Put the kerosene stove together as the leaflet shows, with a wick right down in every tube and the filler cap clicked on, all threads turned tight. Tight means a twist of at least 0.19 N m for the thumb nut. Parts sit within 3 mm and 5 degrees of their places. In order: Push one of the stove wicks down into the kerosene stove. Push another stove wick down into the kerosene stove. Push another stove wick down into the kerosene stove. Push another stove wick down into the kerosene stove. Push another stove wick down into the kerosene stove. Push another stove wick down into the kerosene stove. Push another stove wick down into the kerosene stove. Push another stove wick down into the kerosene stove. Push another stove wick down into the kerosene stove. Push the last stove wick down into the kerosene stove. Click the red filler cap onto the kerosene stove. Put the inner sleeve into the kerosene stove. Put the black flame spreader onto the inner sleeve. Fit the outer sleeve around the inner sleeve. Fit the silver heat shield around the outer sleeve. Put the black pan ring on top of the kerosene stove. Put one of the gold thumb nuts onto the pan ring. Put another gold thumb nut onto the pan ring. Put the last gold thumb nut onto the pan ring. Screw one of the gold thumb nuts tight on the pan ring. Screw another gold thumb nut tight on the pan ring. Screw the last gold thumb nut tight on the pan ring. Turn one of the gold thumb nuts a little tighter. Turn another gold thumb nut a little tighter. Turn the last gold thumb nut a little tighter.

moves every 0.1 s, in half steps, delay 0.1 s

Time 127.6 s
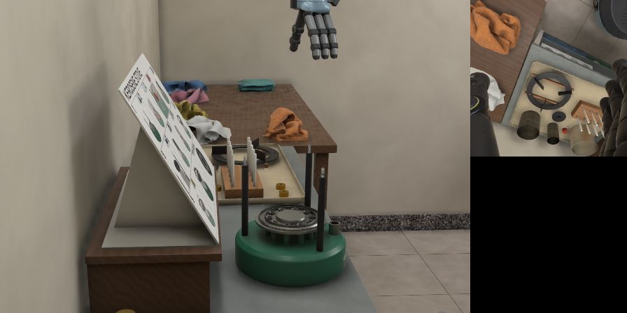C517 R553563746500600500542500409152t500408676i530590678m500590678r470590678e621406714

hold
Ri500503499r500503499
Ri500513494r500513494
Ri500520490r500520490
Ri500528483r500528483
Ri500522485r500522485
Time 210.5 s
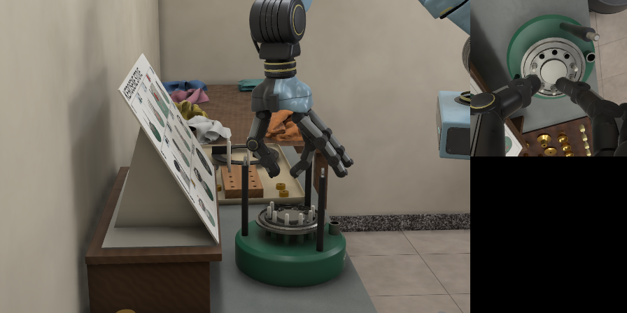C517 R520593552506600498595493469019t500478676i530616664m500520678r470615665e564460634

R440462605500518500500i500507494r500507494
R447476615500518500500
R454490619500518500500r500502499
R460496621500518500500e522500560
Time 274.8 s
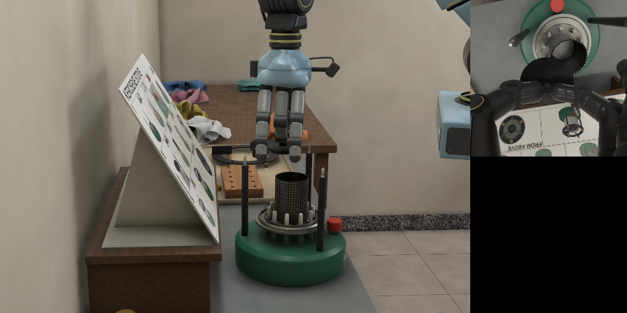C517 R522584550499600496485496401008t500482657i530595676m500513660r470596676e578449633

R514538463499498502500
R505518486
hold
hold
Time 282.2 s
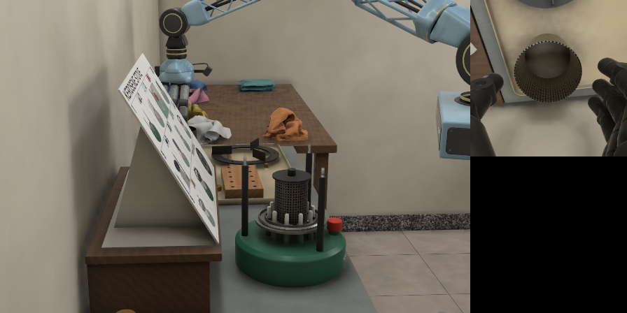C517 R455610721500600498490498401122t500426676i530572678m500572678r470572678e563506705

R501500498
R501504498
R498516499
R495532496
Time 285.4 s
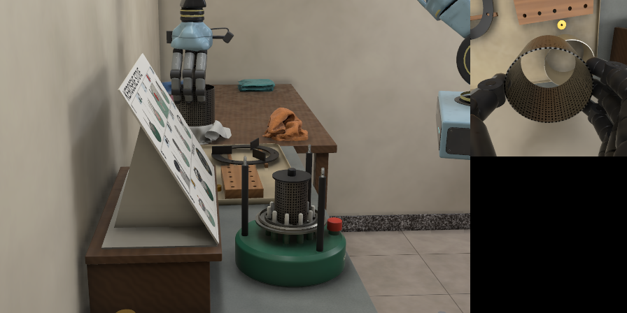C517 R472577656499600499489499401101t500437676i530555678m500561678r470553678e576467681

R531440388e520460455
R536448384
R542460386
R545468383
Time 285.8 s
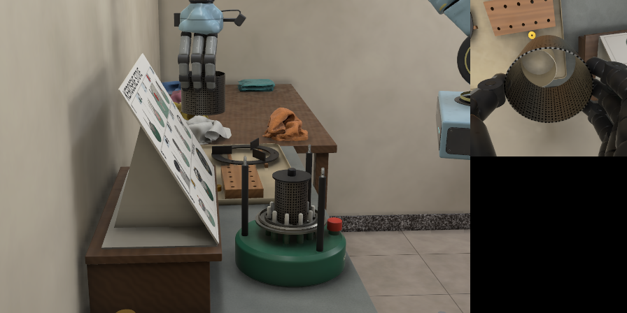C517 R479566632499600499488499401101t500437676i530555678m500561678r470553678e581457671

R549478381
R553488382
R556498384
R558504385e507484458
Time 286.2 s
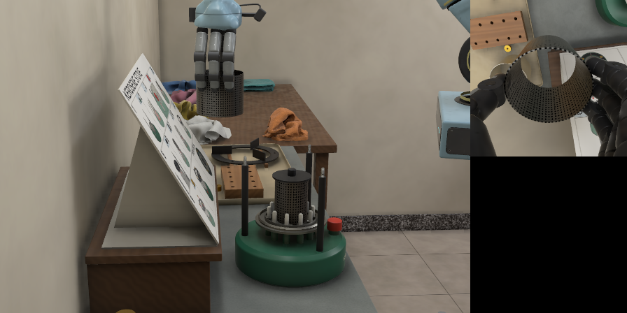C517 R490562607499600499488499401101t500437676i530555678m500561678r470553678e585450659

R559508387500502500500e504486458
R561510385
R562510386498500499500
R560510385
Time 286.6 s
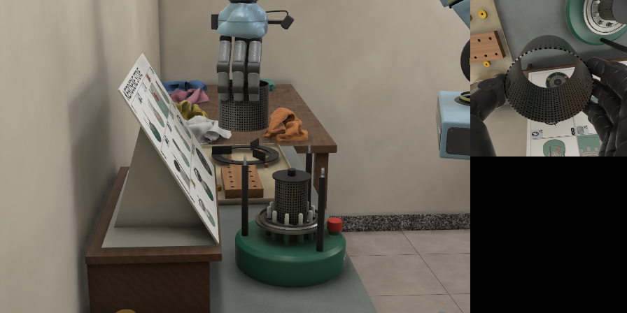C517 R503564583499600499487499401101t500437676i530555678m500561678r470553678e586447649

R559510387
R559510387
R561512388
R556514394
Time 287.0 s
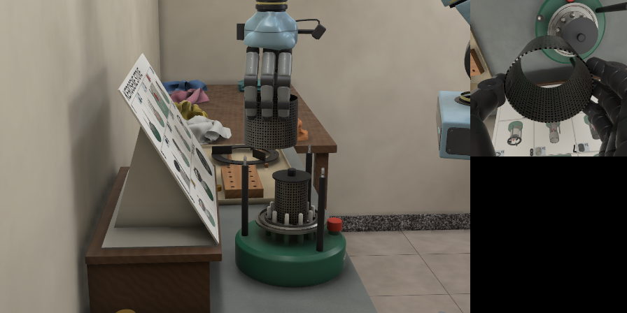C517 R517567558500600499487499401101t500437676i530555678m500561678r470553678e585445637

R542524422
R527530452
R512520481e484510495
hold
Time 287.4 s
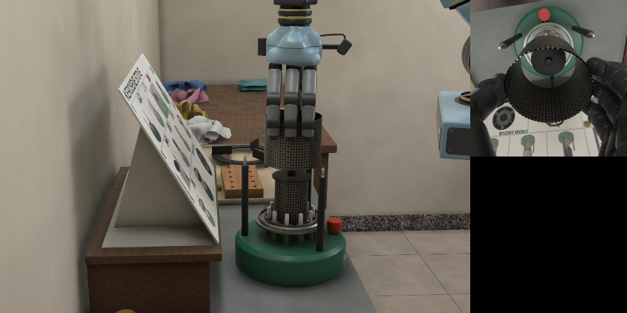C517 R525572543500600499487499401101t500437676i530555678m500561678r470553678e582447628

hold
R500500500
hold
R499512502500502500500
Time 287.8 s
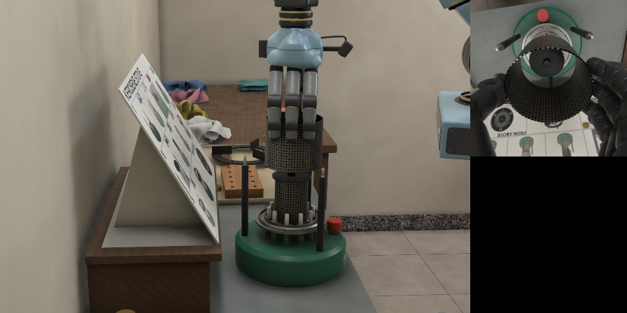C517 R525572543500600499487499401101t500437676i530555678m500561678r470553678e581447629

R499528504
R500548503499500502500
R499562502
R500566500
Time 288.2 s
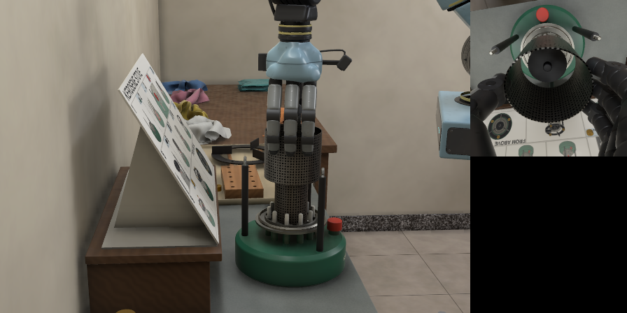C517 R525580544500600498487498401101t500437676i530555678m500561678r470553678e578449628

R500568500
R500562500
R502552501t500521499i500490500m500482500r500494500
R502536501t500510500i500495500m500491500r500497500
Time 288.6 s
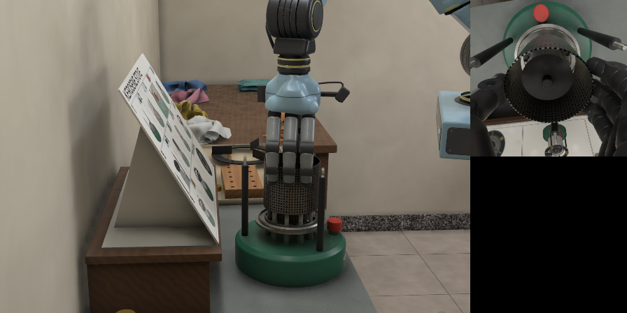C517 R524594544500600498487498401101t500437676i530555678m500561678r470553678e571454625

R502524501t500499500i500500501m500500501r500500501
R500516500i500501500m500501500r500501500
R500514500e490510500
R500510500t500499500i500501499m500501499r500501499
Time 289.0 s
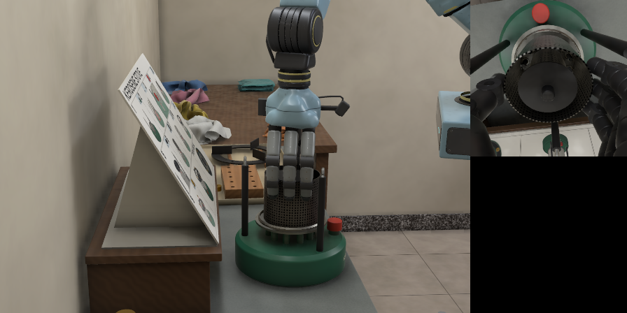C517 R525600544499600498487498401105t500435676i530557678m500563678r470555678e568457623

Ri500502500m500501500r500502500
Rt500495500i500506500m500505500r500506500
Rt500492500i500510500m500508500r500512500
Ri500510500m500508500r500513500
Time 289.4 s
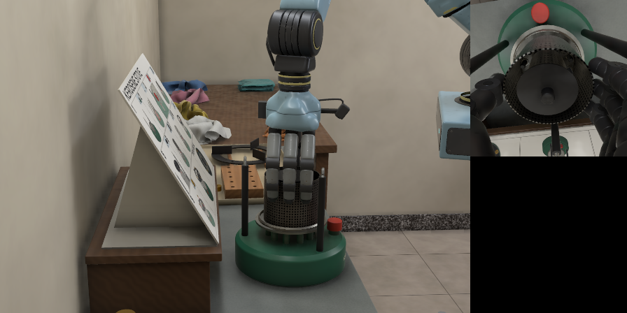C517 R525600544499600498487498401113t500431676i530563678m500568678r470561678e567458623

Rt500496500i500507500m500504500r500509500
Rt500499500m500500501
Rm500498501
Rm500498500
R500476500
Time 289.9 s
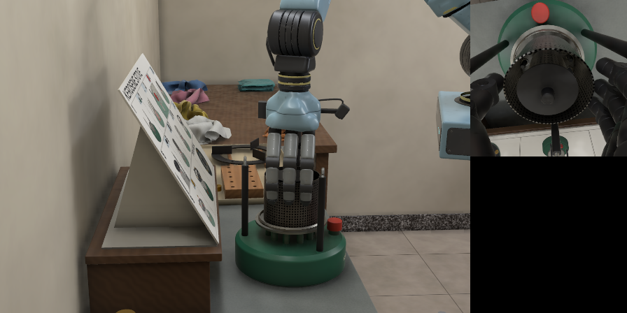C517 R525600544499600498487498401120t500428676i530569678m500571678r470569678e567458623

R499442502
R496408515
R490392535t500499500i500501500m500501500r500501500
R478410571501500498500t500496500i500505500m500504500r500505500
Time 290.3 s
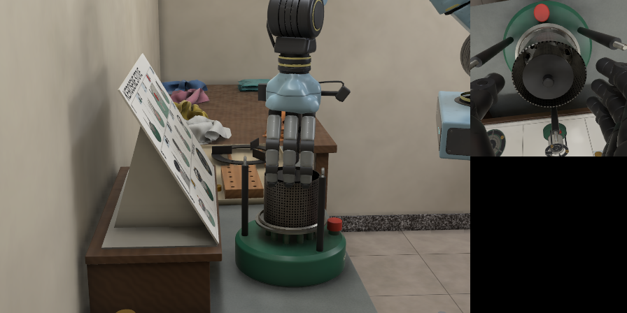C517 R524589545499600498487498401118t500428676i530569678m500570678r470569678e573453626

R468446607t500492500i500508500m500508500r500508500e544476564
R461474626t500490500i500510500m500510500r500510500e534486571
R461484634t500490500i500510500m500511500r500510500
R462488632t500492500i500507500m500507500
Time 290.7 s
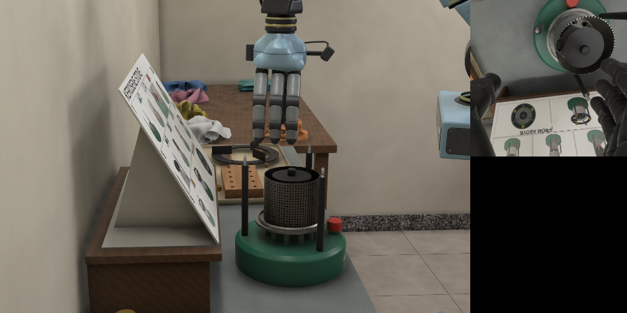C517 R518576565499600498487498401133t500421676i530577678m500577678r470577678e584446639

R462488632
R459488632t500498500
R460486631503498500500
R458490630e513510555
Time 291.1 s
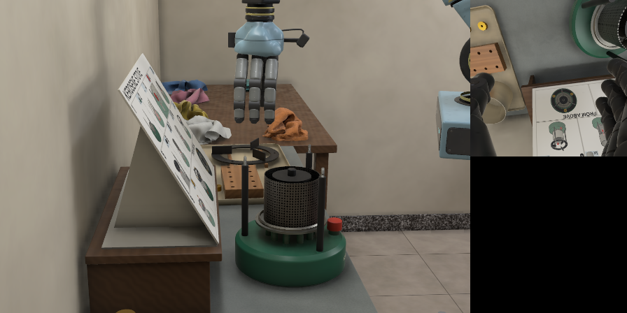C517 R508573596499600498487498401147t500414676i530584678m500584678r470584678e592445654

R456494630
R447506625
R435520614
R421540596
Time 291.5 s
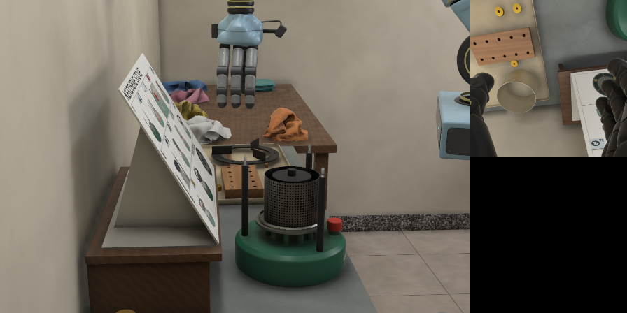C517 R499572620500600498488498401147t500414676i530584678m500584678r470584678e592448664

R409558582
R402572561
R400582544502500501500e408586531
R408588535e413588524
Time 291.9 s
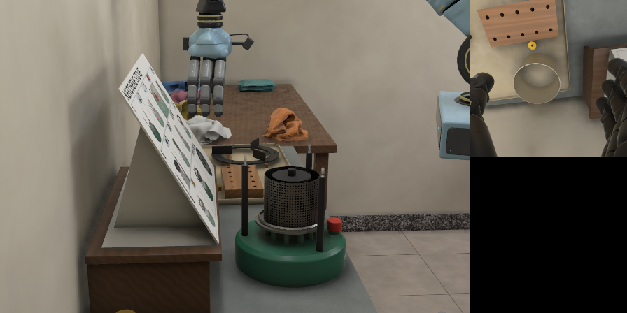C517 R480583638500600498488498401147t500414676i530584678m500584678r470584678e577462673

R418592531
R443586519
R471578505
R490552500
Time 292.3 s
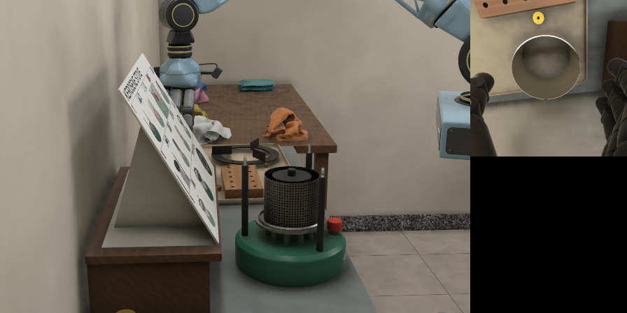C517 R463602645501600498488498401147t500414676i530584678m500584678r470584678e561480678

R498522496
hold
hold
R497516500
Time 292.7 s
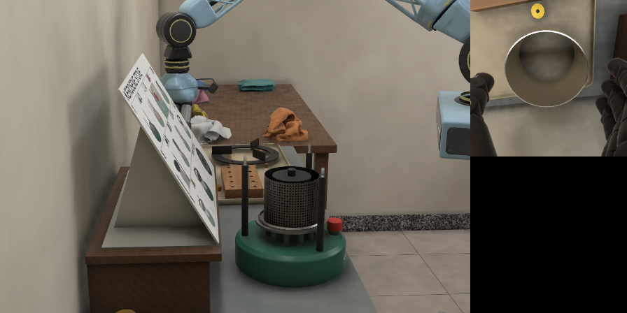C517 R462608645500600499488499401147t500414676i530584678m500584678r470584678e558483677

R496532502
R498544503
R499546502
R500538500
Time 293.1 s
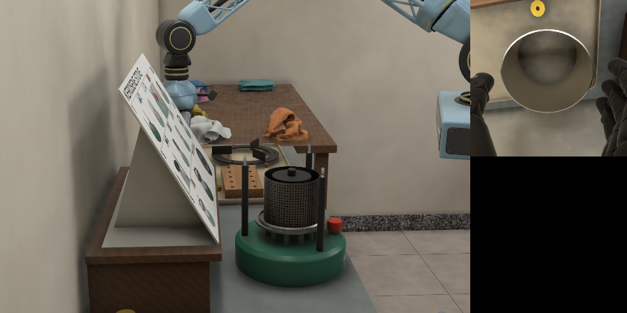C517 R462614646500600499488499401147t500414676i530584678m500584678r470584678e556486678

R500526500t500502500i500499500m500498500r500499500
R501514498t500506500i500495500m500495500r500496500
Rt500509500i500492500m500492500r500492500
Rt500511500i500490500m500490500r500490500
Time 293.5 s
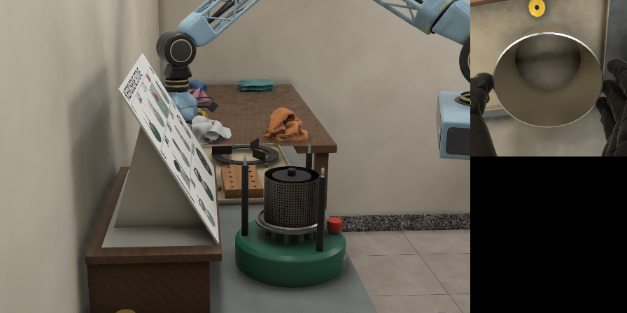C517 R462620646500600499488499401143t500416676i530582678m500582678r470582678e554489678

Ri500490500m500489500r500489500
Rt500497500i500502500m500501500r500502500
Rt500504503i500500501m500497502r500501501
Rt500515504i500496502m500492503r500496502
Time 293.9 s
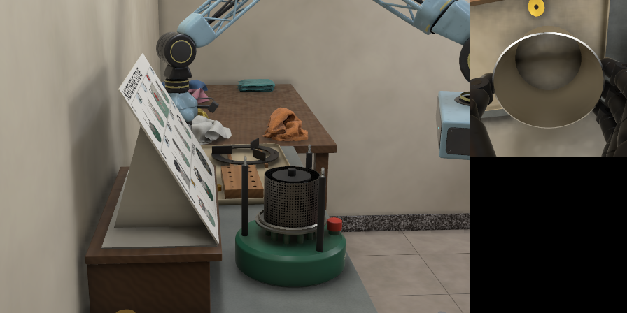C517 R462620646500600499488499401129t500422676i530572679m500575678r470572679e554489678

Rt500524502i500487501m500485501r500487501
R500496500
R500484500i500489500m500481501e505498506
R500452500
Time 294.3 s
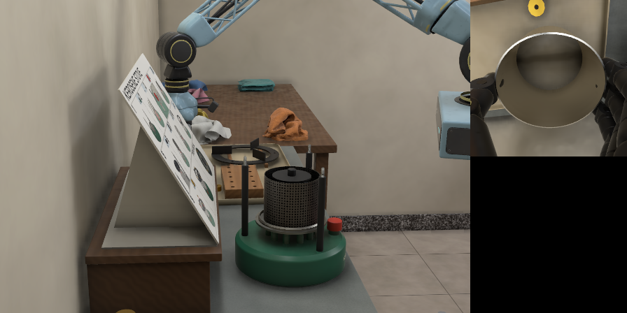C517 R462620646500600499488499401126t500426677i530571679m500576678r470569679e554489678

R502420501i500490501
R501388498t500520502
R506372495
R523370483e551436486
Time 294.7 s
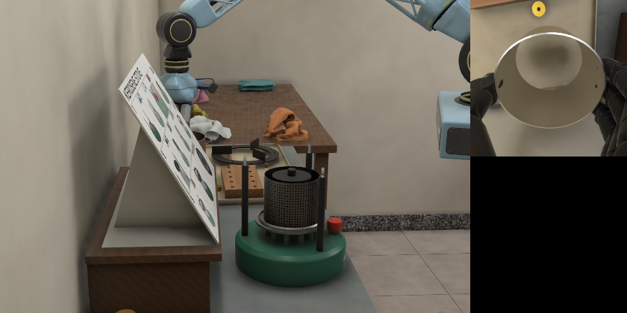C517 R462605646499600499488499401126t500426677i530570679m500575678r470569679e559481677

R541378466e556432483
R559392452
R572404439
R580416428
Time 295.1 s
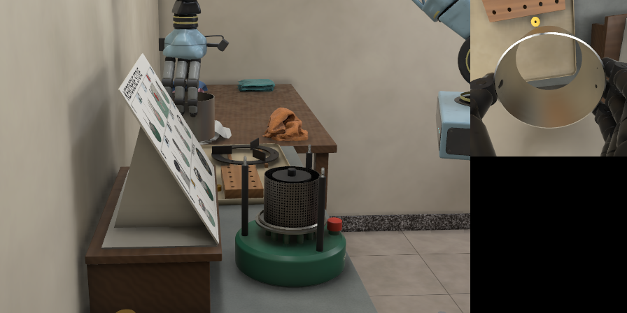C517 R470579639499600499488499401126t500426677i530570679m500575678r470569679e572466673

R581424418
R575440406
R570456395e541458453
R566474384e527470455
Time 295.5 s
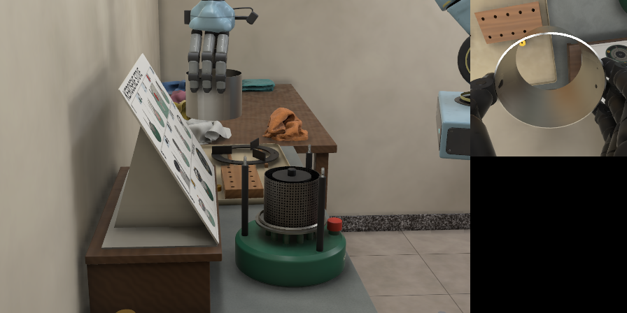C517 R487563622499600499488499401126t500426677i530570679m500575678r470569679e587451664

R561488378
R556496374498502499500
R555498373
R555498376
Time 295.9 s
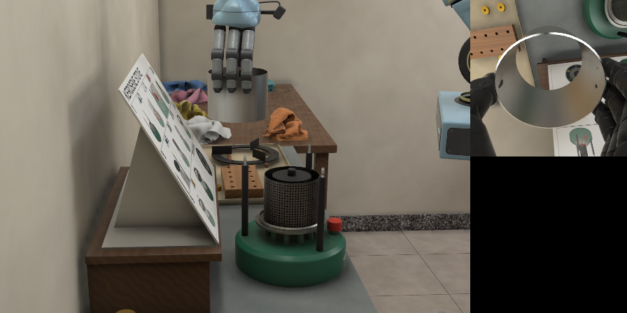C517 R500560597499600499487499401126t500426677i530570679m500575678r470569679e591445653

R557500377
R555500376
R555498376498500499500e484500455
R554498377
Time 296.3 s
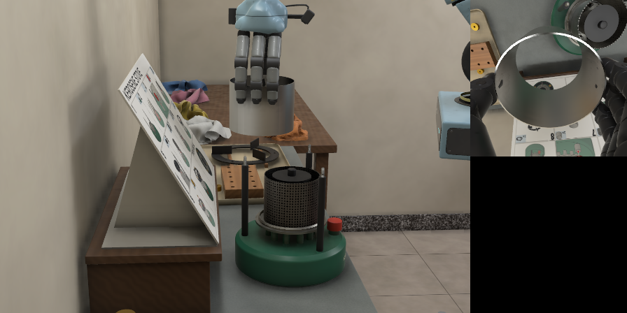C517 R512560571499600499487499401126t500426677i530570679m500575678r470569679e591443641

R552502383
R542514409
R527526442
R511520476
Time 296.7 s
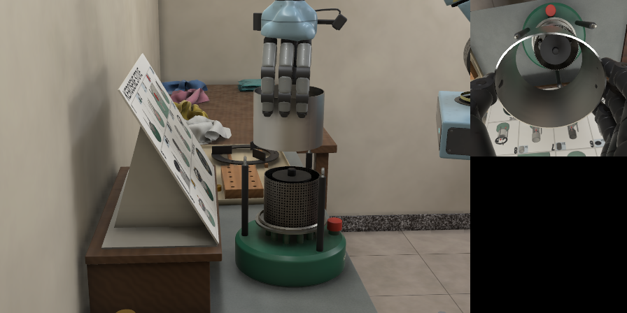C517 R523561546499600500487500401126t500426677i530570679m500575678r470569679e587444631

R503506492
hold
hold
hold
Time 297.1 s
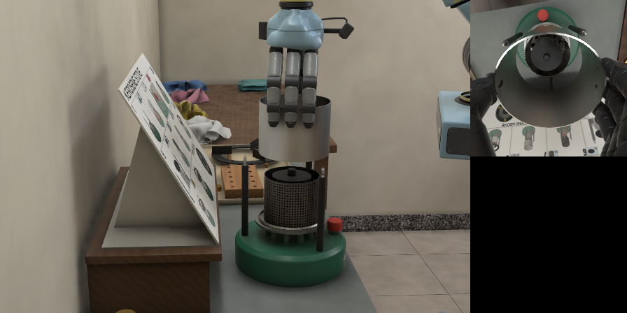C517 R525564543500600499487499401126t500426677i530570679m500575678r470569679e585445629

hold
R499516504
R497536508
R495554506
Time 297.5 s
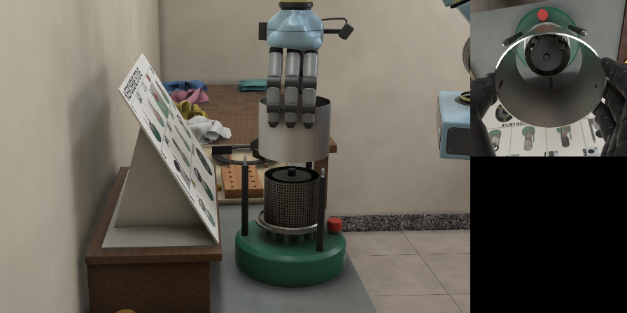C517 R525565543500600499487499401126t500426677i530570679m500575678r470569679e584445629

R498562503
R502566501
R502566501e464524495
R500566500
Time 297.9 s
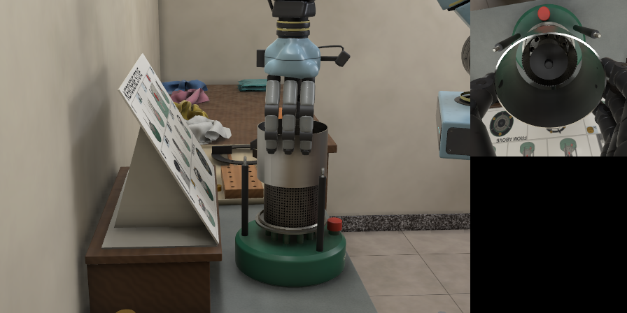C517 R524578544500600499487499401126t500426677i530570679m500575678r470569679e578449628

R500566503
R502554501
R502542501t500514502i500492501m500487502r500495501
R500530500t500505501i500497500m500496501r500498500
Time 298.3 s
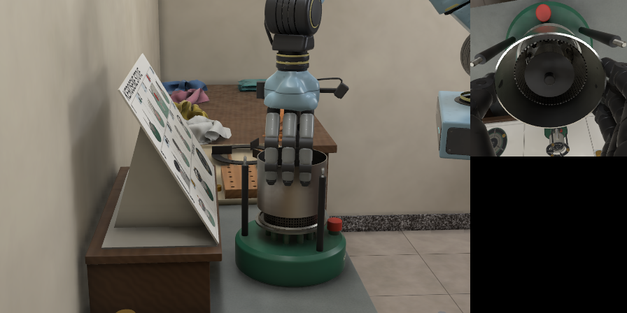C517 R524592544500600499487499401126t500426677i530570679m500575678r470569679e571455626

R500520500t500499500i500501500m500501500r500501500
R500514500
R502512501i500501500m500501500r500501500
R502508501t500499500i500501500r500501500
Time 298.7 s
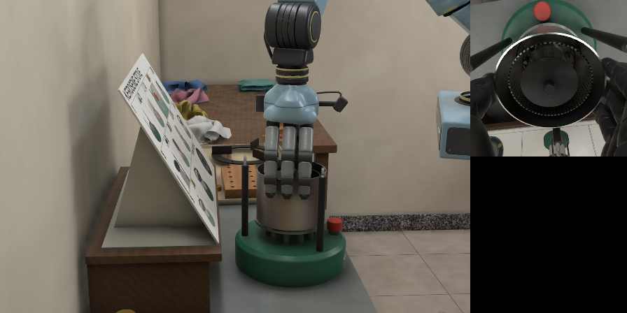C517 R524598544500600499487499401130t500424676i530572679m500577678r470570679e568457624

Rt500497500i500503500m500503500r500503500
Rt500493500i500508500m500506500r500509500
Rt500492500i500509500m500507501r500511500
Rm500503500r500508499
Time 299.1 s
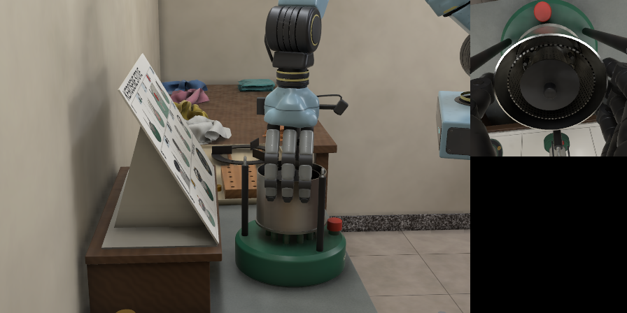C517 R524599544500600499487499401137t500421676i530576679m500581677r470574679e568457624

Rm500499500
R500494500r500501499
R500468500
R499438504
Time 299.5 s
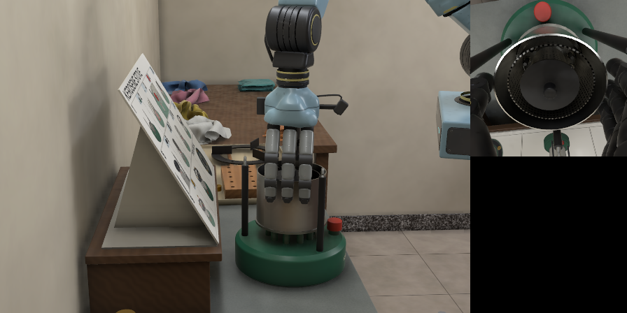C517 R524598544500600499487499401145t500415676i530582678m500583678r470582678e568457624

R500410520t500501500
R497406543500502500500i500499500m500497501r500498500e560460544
R495442579501506498500t500505499i500496499m500495500r500496500
R492488612501506498500r500496500
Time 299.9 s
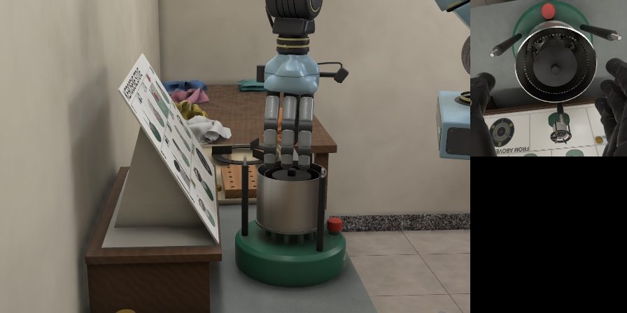C517 R524582548499600499486498401144t500415676i530582678m500582678r470582678e578449630

R489518625501506498500i500497500m500497500
R490524628501506498500t500504502i500498501m500498501r500497501
R491526627501506498500t500499500i500499500m500500501r500499500
R491526627500508500500t500500501i500499500m500499500e524498554
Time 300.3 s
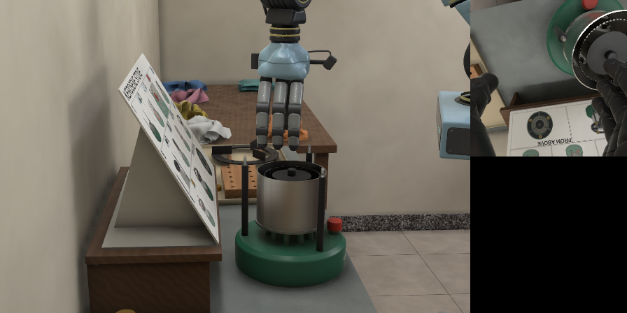C517 R522583574499600499482499402134t500420676i530578678m500577678r470577678e587445641

R492526625500508500500t500506501i500496500m500496500r500497500
R494526626503506500500t500501500i500501500m500500499r500501500
R491526627503506500500t500500499
R492526625503506500500i500502500
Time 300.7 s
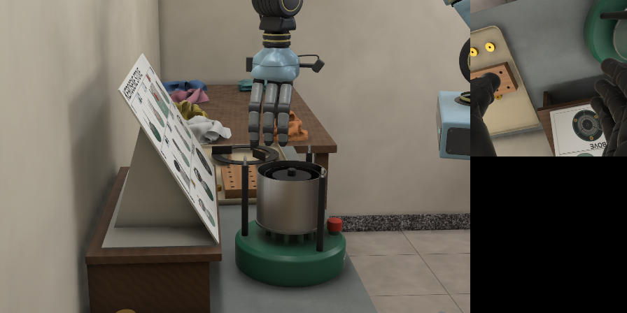C517 R519588601500600499477499403129t500423677i530575678m500575678r470575678e592445653

R491528627500506500500
R491526624500506500500m500501500e512514557
R492526625503506500500e510516556
R492526625503506500500
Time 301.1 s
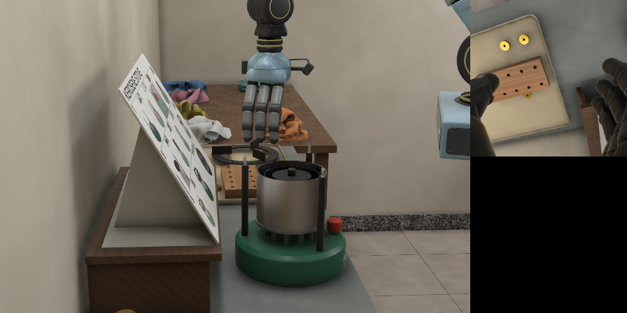C517 R517594628500600499473499404133t500421676i530577678m500577678r470577678e595447664

R491526624502508501500
R491528627502508501500
R491526627502506501500
R492526625503506500500
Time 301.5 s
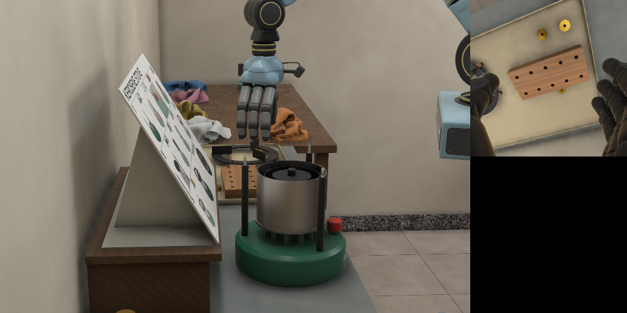C517 R515600655500600499468499405133t500421676i530577678m500577678r470577678e596451676

R491526627503506500500e505532559
R491528624502506501500
R492528625502508501500
R491526624502506501500
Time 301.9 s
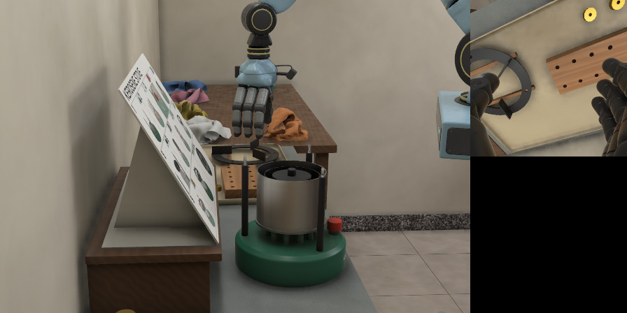C517 R513606682500600499464499407133t500421676i530577678m500577678r470577678e597458690

R491526624503506500500
R492528625503506500500
R492526622502506501500e505548556
R491528617502506501500e506550555
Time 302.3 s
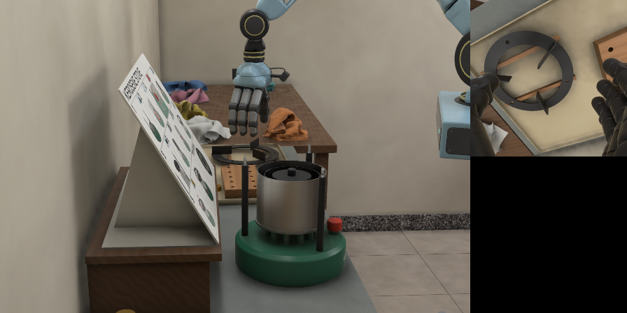C517 R511611709500600500460500408133t500421676i530577678m500577678r470577678e598467701

R495536589502506501500
R495540552
R497526520
hold
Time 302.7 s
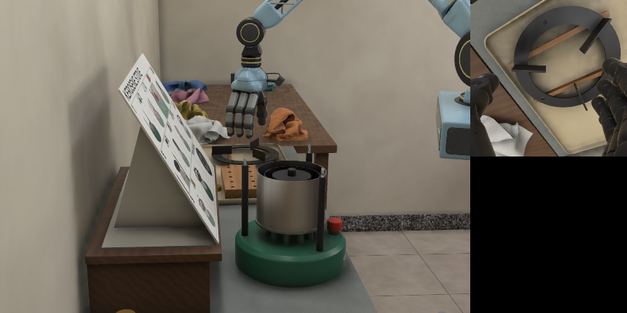C517 R509619728500600499456499410133t500421676i530577678m500577678r470577678e598478711

hold
hold
R498518499
R500534497
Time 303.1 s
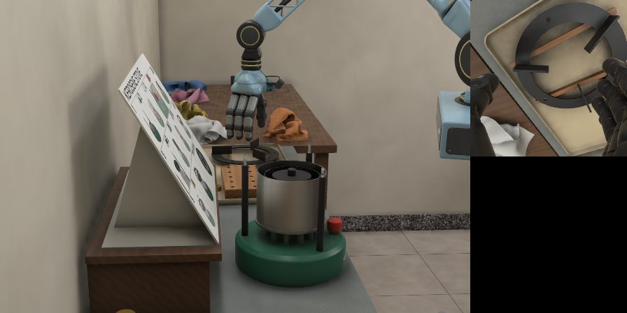C517 R509620729500600500456500410133t500421676i530577678m500577678r470577678e596479712

R500544497
R501542498
R501536498
R500528500t500502500i500499500m500497500r500499500
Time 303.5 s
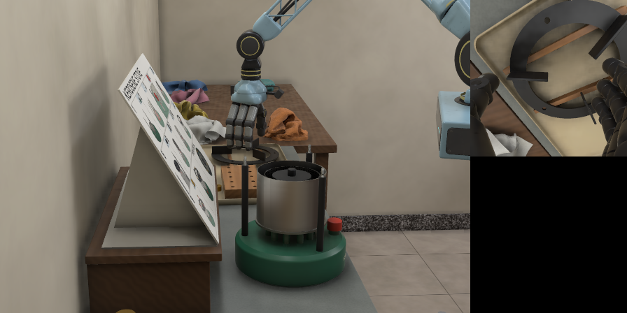C517 R509628728500600500456500410133t500421676i530577678m500577678r470577678e594482713

R500516500t500505500i500495500m500494500r500496500
Rt500509500i500492500m500491500r500492500
Rt500511500i500490500m500490500r500490500
Ri500495500m500494500r500490500
